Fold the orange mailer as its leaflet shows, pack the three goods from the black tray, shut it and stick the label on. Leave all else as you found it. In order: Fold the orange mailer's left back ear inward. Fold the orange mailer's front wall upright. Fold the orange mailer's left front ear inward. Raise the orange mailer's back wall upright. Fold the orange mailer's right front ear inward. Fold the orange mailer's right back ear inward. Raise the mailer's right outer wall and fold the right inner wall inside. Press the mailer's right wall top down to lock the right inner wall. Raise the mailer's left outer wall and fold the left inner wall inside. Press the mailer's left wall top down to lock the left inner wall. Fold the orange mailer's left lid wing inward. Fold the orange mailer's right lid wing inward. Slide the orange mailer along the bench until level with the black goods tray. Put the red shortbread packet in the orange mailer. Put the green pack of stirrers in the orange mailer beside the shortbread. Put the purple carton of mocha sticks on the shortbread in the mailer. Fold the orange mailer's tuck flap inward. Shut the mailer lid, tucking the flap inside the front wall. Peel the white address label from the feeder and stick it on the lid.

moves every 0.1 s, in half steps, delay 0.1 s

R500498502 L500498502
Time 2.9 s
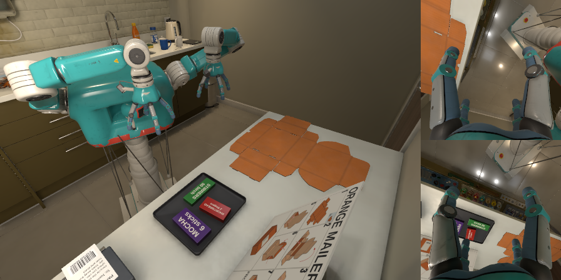C535 R450587400500600500588500547126t500427623i572500623m500572623r428500623e380546387 L502589464500600500412500453126t500573623i573500623m500427623r427500623e526552531

R500492502e502506496 L500492502
R498480502e507510490 L498480502e504492496
R498466502e509506491 L498466502e506482494
R500454502e510496495 L500456502e506472496
R500444502498500500500e512486501 L500444504e504464496
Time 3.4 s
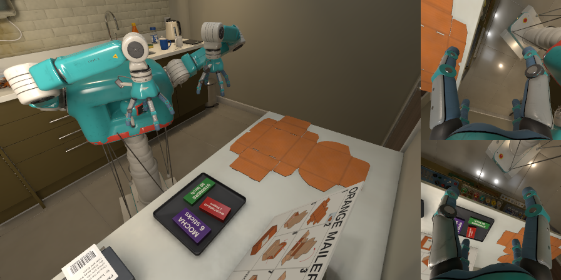C535 R450581400500600500588500547126t500427623i572500623m500572623r428500623e382547386 L501583464500600500411500453126t500573623i573500623m500427623r427500623e527548530

R498444502e510480503 L498444502e502464494
R498456502e506480502 L498454502500500498500e502466496
R500462500e504480500 L500460500e502468498
R500460502e506478502 L500462500e504468498
R500458502e506476502 L500458502e504468496
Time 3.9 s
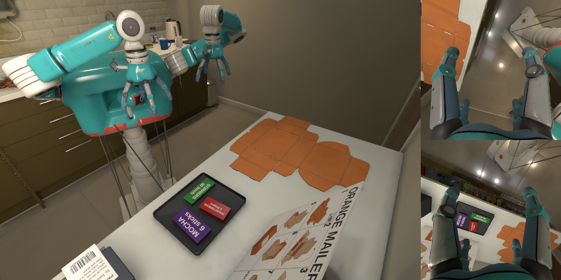C535 R450568400500600499588500547126t500427623i572500623m500572623r428500623e384541387 L501571464501600500411500454126t500573623i573500623m500427623r427500623e528538529

R500458502e504474502 L500458502e504468496
R500458500e506476502 L500458500e504468494
R500458500e506480502 L500458500e504470494
R498468500502500500500e506486500 L500466502e506476494
R500482502e504496498 L498480502e508488495
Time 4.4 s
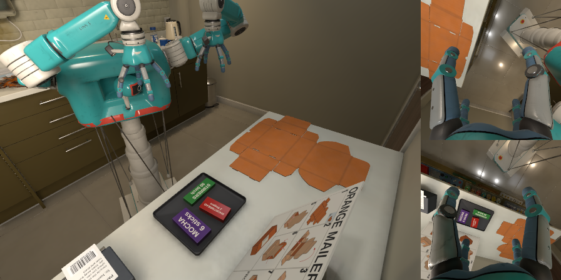C535 R450558400500600500588500547126t500427623i572500623m500572623r428500623e386535387 L502560464500600500411500454126t500573623i573500623m500427623r427500623e530530528

Re504502498 L498494500e506500494
hold
hold
hold
R498496502
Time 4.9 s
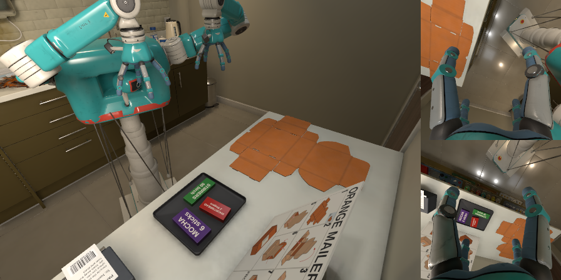C535 R450558400500600500588500547126t500427623i572500623m500572623r428500623e386535387 L501560464500600500411500453126t500573623i573500623m500427623r427500623e530530527

L500496502 B499500502
B497500509
B494500520
B491500531
R500494506 L497496508 B488501540
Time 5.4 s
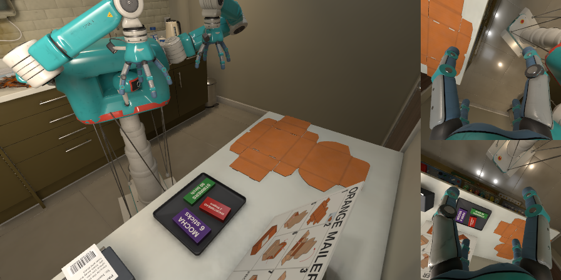C535 R453558405500600500586500551126t500427623i572500623m500572623r428500623e389535389 L501560471500600500414500449126t500573623i573500623m500427623r427500623e526530535

B485502549
L500498502 B482503559
R500498502 B480504570
L500498502500498500500 B478505581
R500498502 L500498502 B476506592
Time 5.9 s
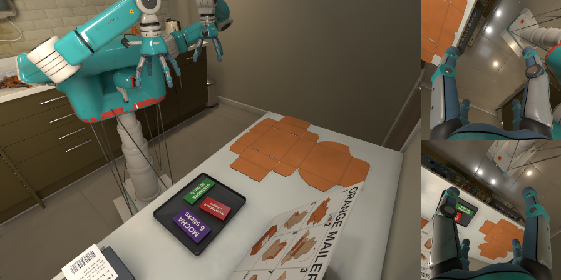C535 R459558424500600500576500565126t500427623i572500623m500572623r428500623e399535397 L495560498500600500424500435126t500573623i573500623m500427623r427500623e509530565

R502498502 L500498502 B475507601
B475508606
B474510608
R500498498500498500500 B473511610
L498496502 B474514606
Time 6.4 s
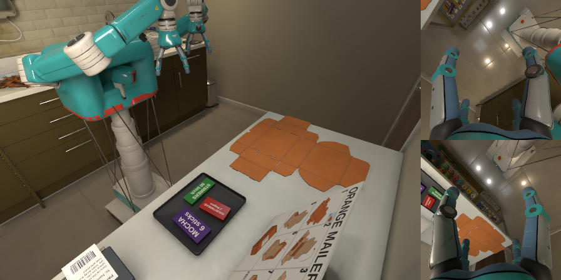C535 R465558455500600500554500584126t500427623i572500623m500572623r428500623e415535412 L478560536500600500446500416126t500573623i573500623m500427623r427500623e473530604

B476517601
B478518599
B480519595
B483521586
B487523578
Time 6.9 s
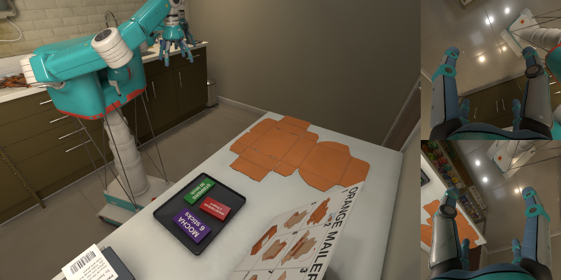C535 R462557482500600500532500595126t500427623i572500623m500572623r428500623e425535429 L456560564500600500468500405126t500573623i573500623m500427623r427500623e434530629

B490524571
B494525562
L502498498 B497526551
R500498500500502500500 B500527532
B506528517
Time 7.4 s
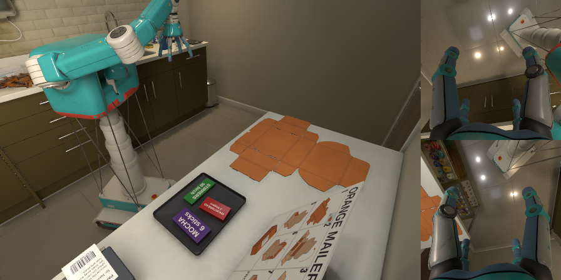C535 R461557497500600500518500598126t500427623i572500623m500572623r428500623e431535439 L442560577500600500482500402126t500573623i573500623m500427623r427500623e411530638

B516529518
L502498500500502500500 B529530514
B541529518
B550529530
B558529541
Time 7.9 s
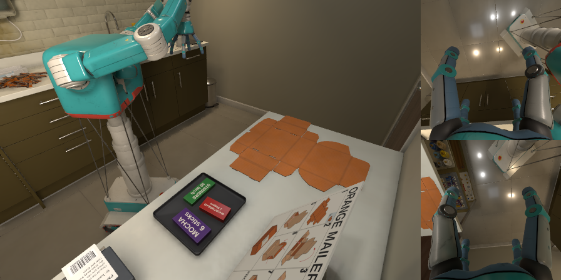C535 R478558511500600500503500600126t500427623i572500623m500572623r428500623e458535449 L447560587500600501497501400126t500573623i573500623m500427623r427500623e407530643

L498500504 B564531547
B567532550
B566532551
B564533545
B557534535
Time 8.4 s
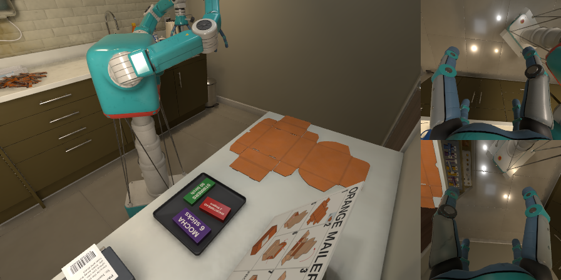C535 R508558538500600500478500597126t500427623i572500623m500572623r428500623e504535473 L458560604500600500522500403126t500573623i573500623m500427623r427500623e405530648

B548534525
L498496498 B536535513
B524536500
hold
R494496496 B504538475
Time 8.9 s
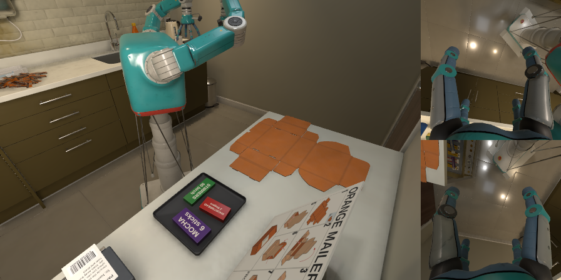C535 R521558552500600500468500595126t500427623i572500623m500572623r428500623e523535487 L466560613500600500532500405126t500573623i573500623m500427623r427500623e408530651

B503537476
B505536471
R500498502 L502498502 B507536453
B509536436
B511534425
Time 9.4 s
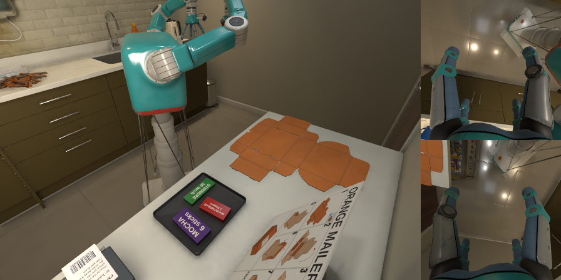C535 R527558547500600500474500597126t500427623i572500623m500572623r428500623e526535482 L476560612500600500526500403126t500573623i573500623m500427623r427500623e422530653

R502498498 B513532417
L502500500 B515530409
B517528402
R500498498 L502498498 B519525398
R500498498 B520522395
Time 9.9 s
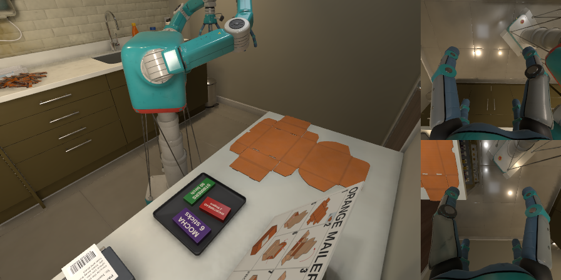C535 R541558527500600500497500600126t500427623i572500623m500572623r428500623e525535464 L506560601500600500503500400126t500573623i573500623m500427623r427500623e463530655

B521519393
B522516391
L500498498 B523513390
B524510390
L500498498 B524507392
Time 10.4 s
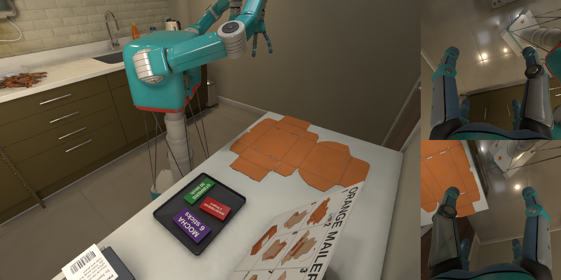C535 R551558498500600500527500596126t500427623i572500623m500572623r428500623e517535442 L540560579500600500473500404126t500573623i573500623m500427623r427500623e515530642

R500498498 B524504396
B524501405
B523499416
B521496427
L498498502 B519494439
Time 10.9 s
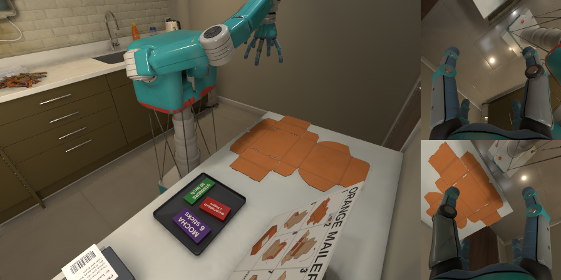C535 R552558465500600500555500584126t500427623i572500623m500572623r428500623e503535423 L567560546500600500445500416126t500573623i573500623m500427623r427500623e562530614

B517492453
R500498502 B514490468
B511488480
L498496504 B508487489
R498496506 L496496506 B504486497
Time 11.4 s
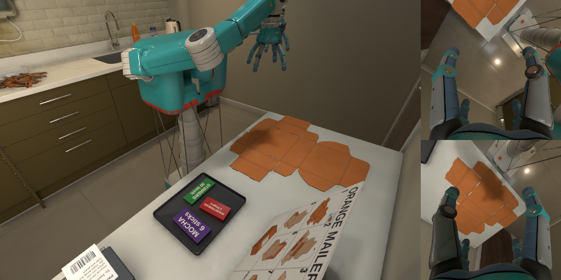C535 R551558449500600500567500575126t500427623i572500623m500572623r428500623e496535415 L577560527500600501433500425126t500573623i573500623m500427623r427500623e582530595

hold
hold
hold
hold
Lt500501500i501500500m500499500r499500500 B500500500
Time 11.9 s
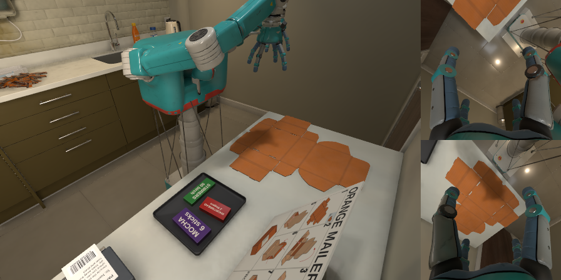C535 R552558449500600500566500575126t500427623i572500623m500572623r428500623e496535415 L577560527500600500434500425126t500573623i573500623m500427623r427500623e582530596

Lt500508497i508500497m500492497r492500497
Lt500519489i519500489m500481489r481500489
Lt500526481i526500481m500474481r474500481
Lt500523480i524500479m500476479r476500479
Lt500514486
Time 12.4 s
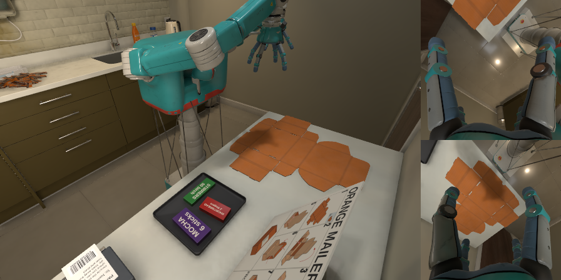C535 R551558449500600500566500575126t500427623i572500623m500572623r428500623e496535415 L577560527500600500434500425126t500599606i598500607m500402607r402500607e582530596

hold
hold
hold
R498504502500498500500 L507506492500494500500
R496514502500496500500e497502492 L518518479498486500500
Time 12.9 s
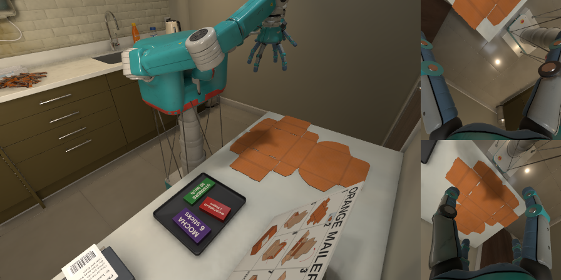C535 R551558450500600500566500575126t500427623i572500623m500572623r428500623e496536415 L577560527500600500435500424126t500604600i604500600m500396600r396500600e582530596

R498530500502490500500e491502483 L533534462498472500500
R496542500504484500500e488506477 L546546449496462500500
R496556500504482502500e488512477 L552556442496456498500
R494568502504478502500e492514479 L555560438496454498500
R494572504504476502500e488510479 L555560438494454498500
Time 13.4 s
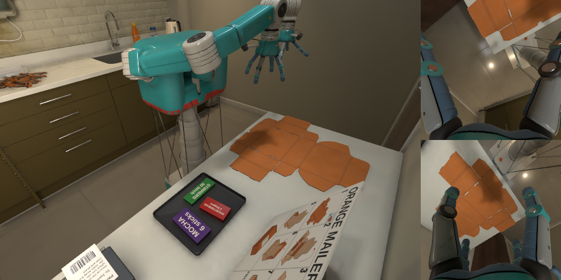C535 R551572450499600503554499584126t500427623i572500623m500572623r428500623e494538409 L590574513501600498465498406126t500604600i604500600m500396600r396500600e590536585

R494572502504476502500e493518483 L555560440494454498500
R494572502504476502500e495534484 L555560440494454498500
R496574502504476500500 L555560440494454498500
R496572502504476500500 L553562440494454498500
R494572504504476502500 L550562442494454498500
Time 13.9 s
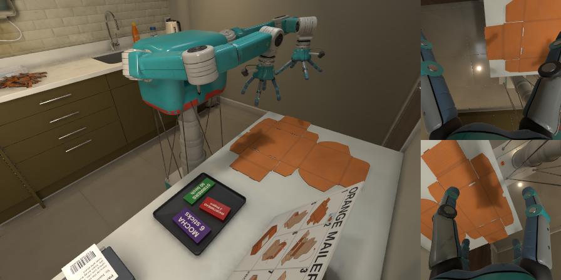C535 R549593450496600506534496594126t500427623i572500623m500572623r428500623e493547405 L605591496504600494508494401126t500605600i604500600m500396600r396500600e596544572

R496572504504478502500 L550564444496454500500
R496572502504478502500 L550564444496454500500
R496570500504476502500 L550566444494454498500
R496572502504476500500 L548568445494454498500
R496572502504476500500 L546570449494452498500
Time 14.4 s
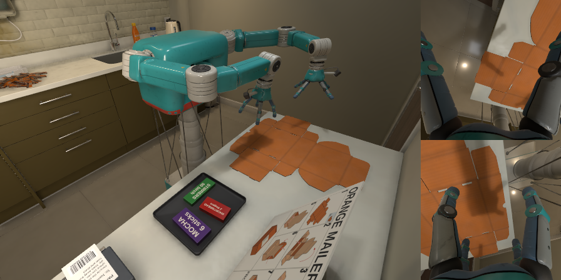C535 R548613450492599508512493599126t500427623i572500623m500572623r428500623e493560405 L619610480507599492550490414126t500605599i604500600m500396600r396500600e599555555

R496568502504476502500 L544572451494452498500
R498560502502480502500 L537574457496456498500
R498550502502484500500 L531574464496458498500
R498532500502488500500 L518558479496468498500
R498518502502492500500 L507538492496480498500
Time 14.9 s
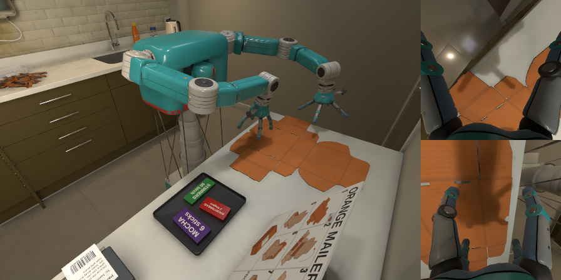C535 R548629450489599509495490599126t500427623i572500623m500572623r428500623e493569407 L629630469510599493579487441126t500605599i604500600m500396600r396500600e597566541

L502514498498490498500
R498500502
L498496502
hold
hold
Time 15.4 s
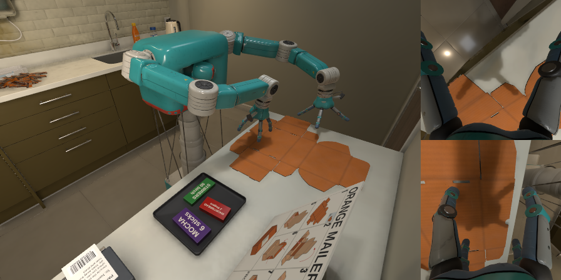C535 R548630450489599510493490599126t500427623i572500623m500572623r428500623e493570407 L629633469511599492582486444126t500605599i604500600m500396600r396500600e597568540

hold
hold
L498494502
R498494502
L498494500
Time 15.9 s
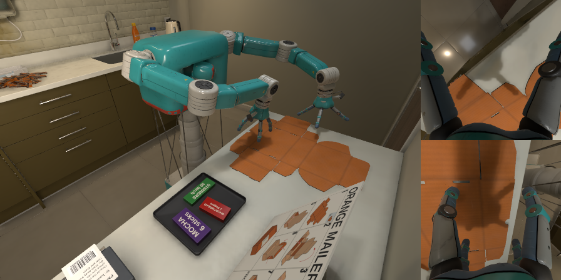C535 R548630450489599510493490599126t500427623i572500623m500572623r428500623e493570407 L629632469511599492582486444126t500605599i604500600m500396600r396500600e597567540

hold
hold
hold
Rt500487492i497500500m500497500r487500493
Rt500478485i496500500m500496500r484500491
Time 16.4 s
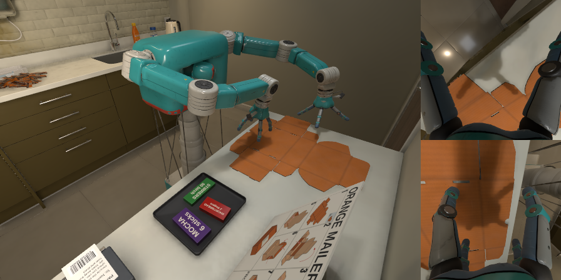C535 R548630450489599510493490599126t500424622i572500623m500572623r425500622e493570407 L629632469511599492582486444126t500605599i604500600m500396600r396500600e597567540

Rt500481487i495500501m500495501r485500491
Ri494500501m500494501r487500491
Ri494500501m500494501r491500493
Ri494500500m500494500
Ri495500500m500495500
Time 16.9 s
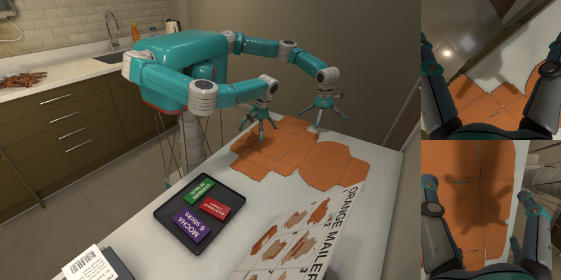C535 R548630450489599510493490599126t500405608i563500624m500563624r406500610e493570407 L629632469511599492582486444126t500605599i604500600m500396600r396500600e597567540

Ri495500500m500495500
Ri494500500m500494500
Ri495500499m500495499
Ri495500499m500495499
Ri495500499m500495499
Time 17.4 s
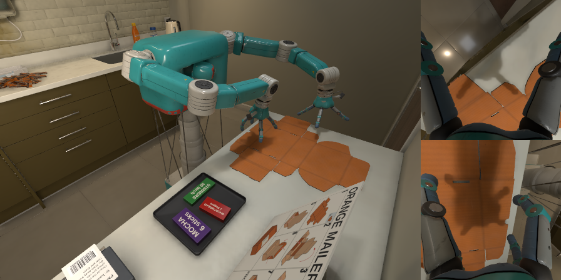C535 R548630450489599510493490599126t500405609i554500624m500554624r405500609e493570407 L629632469511599492582486444126t500605599i604500600m500396600r396500600e597567540

R500498500
R500508500
R500520502
R502532504
R502538502
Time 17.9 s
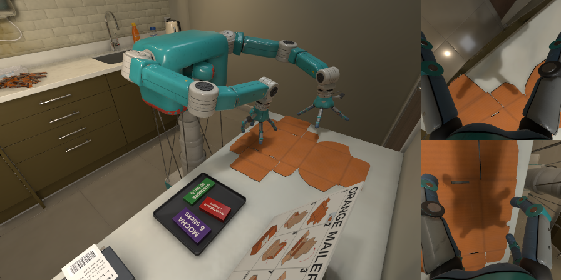C535 R548634450489599510493490599126t500405609i551500623m500551623r405500609e493572408 L629632469511599492582486444126t500605599i604500600m500396600r396500600e597567540

R502540502
R500540502
R500530502
R496518502
R486508501
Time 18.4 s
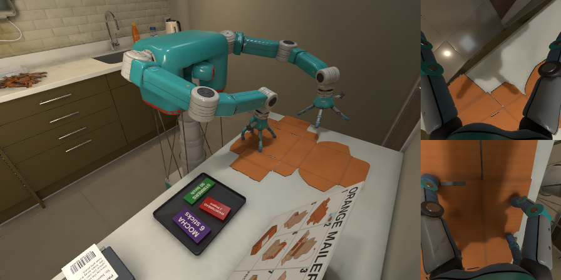C535 R548643451489599510493490599126t500405608i552500623m500551623r405500609e493577410 L629632469511599492582486444126t500605599i604500600m500396600r396500600e597567540

R472508502t500504503
R452508502t500508505i502500501
R436508501t500511508m500500501
R430508501t500512508i504500502
R432508501t500512508i505500502m500498501
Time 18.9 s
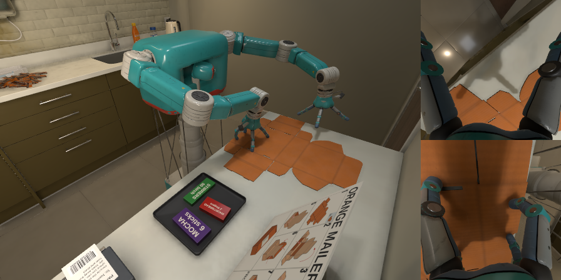C535 R537643451489599509493490599126t500410612i548500623m500552623r405500609e487578402 L629632469511599492582486444126t500605599i604500600m500396600r396500600e597567540

R430508501i507500501
R430510501502500500500
R442510500t500492494i502500499m500499499
R456510501t500492493i499500498m500497499
R474510500t500492492m500496498
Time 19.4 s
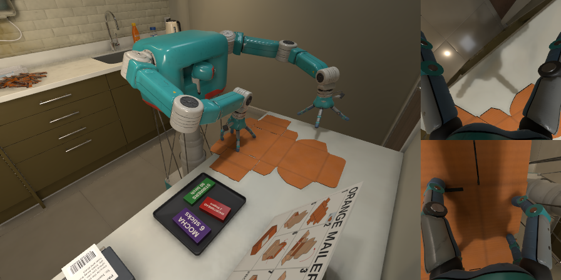C535 R523643451490599508492491599126t500406609i552500623m500552623r405500609e479579394 L629632469511599492582486444126t500605599i604500600m500396600r396500600e597567540

R488506499i497500498m500496499
Rt500502500i498500499m500497500r502500502
Rt500503502i498500501m500498502r504500504
R496502500 L500498502
R496496500 L499502508498500502500
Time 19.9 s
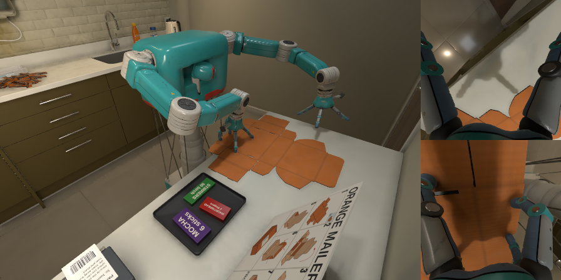C535 R522643451490599509493490599126t500405607i550500622m500550623r404500608e478579394 L629632469511599492582486444126t500605599i604500600m500396600r396500600e597567540

R498490502 L501506516496500506500
R506492504500494502500t500501500i502500501m500502500r501500500 L501508518495502508500
R513496509500488500500t500499500 L499508518497502508500
R510506507 L499510518498500506500
R502512502498498498500m500501500 L499512516496500506500
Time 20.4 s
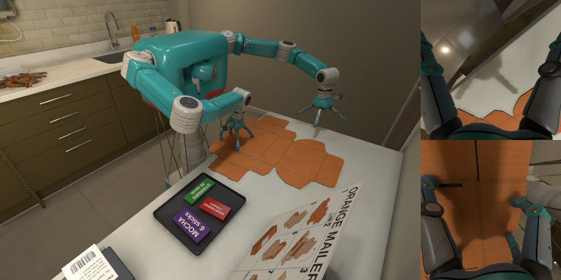C535 R524643452489599509487490599126t500406608i552500623m500551623r406500609e480579395 L629635473506599489582489444126t500605599i604500600m500396600r396500600e597569545

R498510502491500489500r499500500e504494500 L497512512495502508500
R496508502483500481500i498500500 L499514512497502508500
R496508502478500476500i497500500 L499516508497502508500
R494506502476500472500i496500501 L496516506495502508500
R496506502476500472500i495500501r502500502 L494518502495500508500
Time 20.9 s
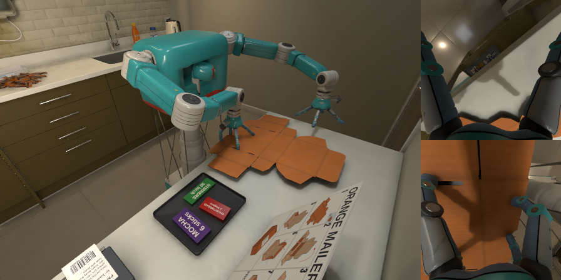C535 R523643452506600494487507599126t500405608i552500623m500552623r404500608e482576396 L628640476498599485582493443126t500605599i604500600m500396600r396500600e597572547

R496506502480500474500i495500501r502500501 L492516493498500506500
R498506500485500481500 L473508464
R500506498491500487500i499500501r500500499 L453502436
R500506498495502492500t500499499r502500501 L445496428
Ri498500501m500499500r503500502 L449496434500500500500
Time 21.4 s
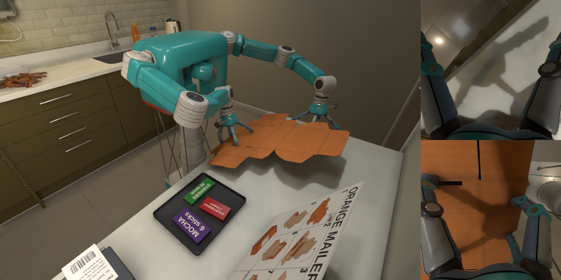C535 R523643452520596481489521597126t500405607i552500623m500552623r405500608e484576398 L620642464496599484582495443126t500605599i604500600m500396600r396500600e595575539

R500506498502500500500r503500502 L465498453
R500506496506500504500t500501501i497500501m500498500r503500503 L482498475
R502506496511500513500i496500501 L493498491
R502506494519500519500
R502506494522500524500i499500500m500501500r501500501 L498498498r498500498
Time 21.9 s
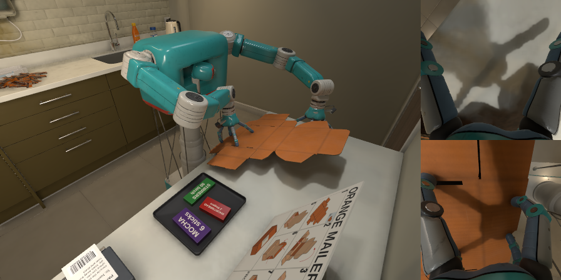C535 R523643452512599489487513598126t500404607i552500623m500551623r404500609e483576396 L615642458495599484582495443126t500605599i604500600m500396600r396500600e594575534

R504508494524500528500t500499500i498500500m500501500
R504510494526500530500r502500502 Lr498500497
R502512494524500528500i497500500r504500503 Lr497500496
R502516496518500521500t500501500i496500500m500502500r505500504 Lr497500496
R500516498511500513500i495500501r507500505 Lr496500495
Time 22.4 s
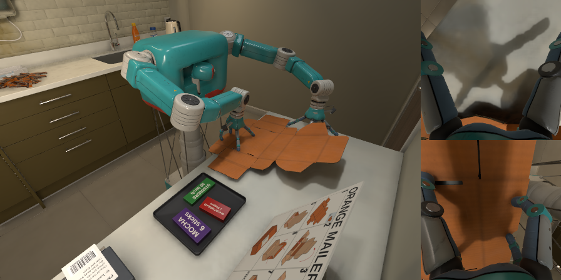C535 R524643452490599508487490599126t500402606i553500622m500551623r404500608e481577395 L614642458495599485582495443126t500605599i604500600m500396600r397500602e594575533

R498516498505500508500 Lr495500494
Ri498500501m500499500r501500502 Lr495500493
Ri496500501m500499500r502500502 Lr495500493
Ri495500502m500498500r503500503
Ri505500501m500507500r506500504 Lr495500493
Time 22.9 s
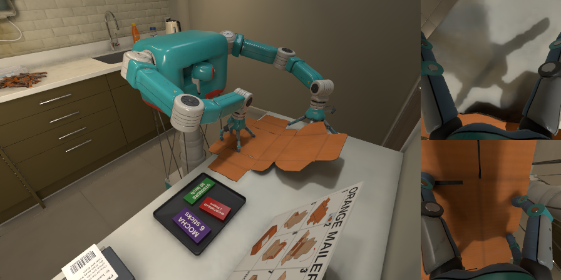C535 R524643452488599510488489599126t500403606i553500623m500552623r403500607e481578396 L614642458496599485582495443126t500605599i604500600m500396600r396500601e594575533

Ri508500500m500508500r507500506 Lr495500492
Ri517500497m500517497r508500507 L500496500r494500492
Rm500517496r510500508
Ri517500496m500517495r509500507 Lr494500491
Ri516500493m500516493r507500505
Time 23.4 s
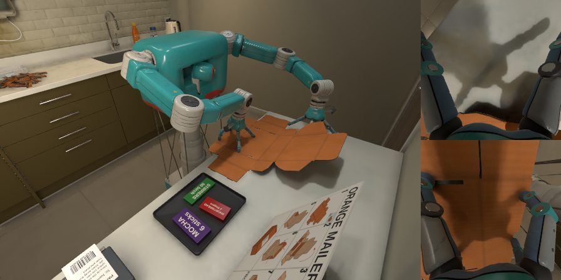C535 R524644452489599510487489599126t500403606i569500620m500572620r404500608e481578395 L614642458496599485582495443126t500605599i604500600m500396600r396500600e594575533

Ri514500494m500514494 Lr494500491
Ri511500495m500510495
Ri507500497m500507496r508500506
Lr494500491
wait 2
R494518502498500500500 L500488494490510499500
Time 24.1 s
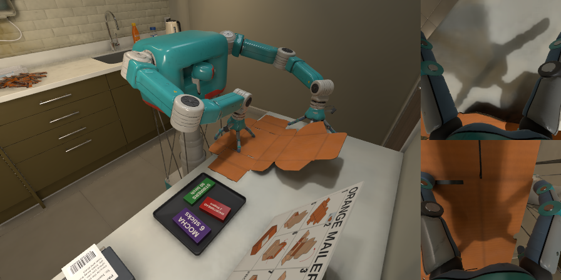C535 R524644452489599509487489599126t500403606i585500614m500585614r404500608e481578395 L615642458496599485582495443126t500605599i604500600m500396600r395500599e594575533

R494524502490500493500 L503482486482518497500r494500490
R492526501489500491500 L503480484480520497500
R492526499490500493500 L501480486480522497500
R494526500492500495500i505500498m500505498r501500502 L493474485476526498500
R494526500494498496500i505500498r502500503 L485468489476530502500r494500490
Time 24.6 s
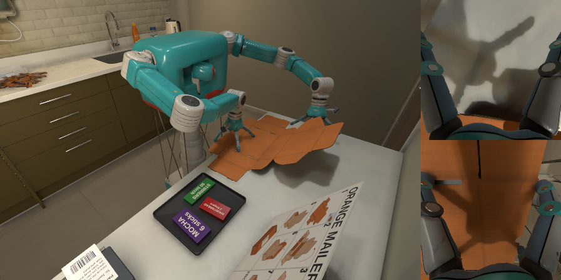C535 R524646452501600500487501599126t500403606i587500613m500586613r404500608e481578396 L615638454495595470571482432126t500605599i604500600m500396600r395500599e595575539

R496524500496498496500i505500498m500504498r505500505 L472466502487524509500r494500490
R496520500496500496500i505500497m500504498r508500507 L461462517501516512500r494500490
R496520500496500496500i505500497m500504498 L447458538515506509500r493500489
R496522500494500496500i505500496m500504498 L436456553528498506500r493500489
R492524501491500489500 L429466563532490502500r493500489
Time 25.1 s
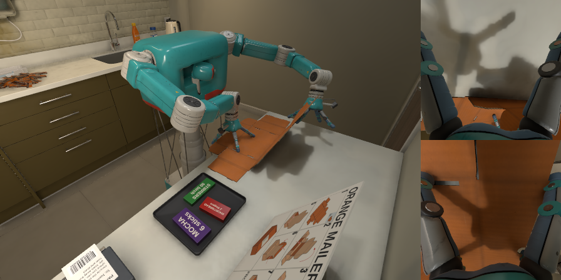C535 R524649452511599492487509599126t500403606i600500605m500597607r401500606e482579397 L605628459484594471561486422126t500605599i604500600m500396600r395500599e597570545

R490528503485500483500 L429478567530486498500
R490532503484500479500i497500503m500498502 L435496563525486492500e506472529
R490532503482500477500i497500503m500499501 L440506556517488489500
R492530503480502474500i496500504 L449516544513490489500
R494530504480500474500i496500504 L457526539513492489500
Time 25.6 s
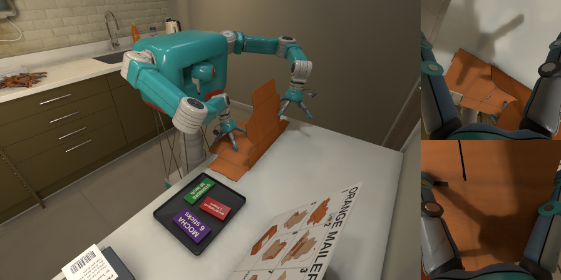C535 R523653452531592475491529595126t500402605i600500604m500599606r401500605e484584401 L587626475491599491571500429126t500605599i604500600m500396600r395500599e599565553

R496526500482500475500i496500504m500502498r509500508 L464528531511492491500
R496524498484500477500i496500503 L468528526507492492500
R498518498489500485500 L474528520507494492500
R496512500495500492500i498500501 L481524517508496495500
L487516511
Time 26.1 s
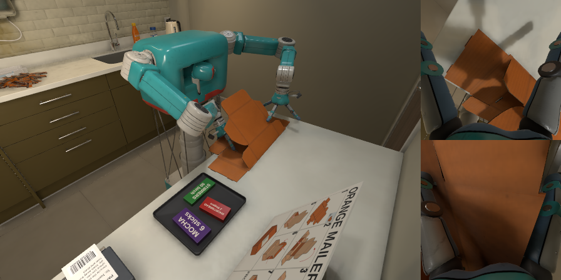C535 R524657452550578462499545589126t500402605i595500609m500600605r401500606e485589406 L579633483499600498576500435126t500605599i604500600m500396600r395500599e598567553

Ri501500499m500499500 Lr494500490
L504492496500504500500r494500490
Ri502500499m500498502 L517476487498506502500r494500490
L534470472494510506500r494500490
L547472459491514507500r494500490
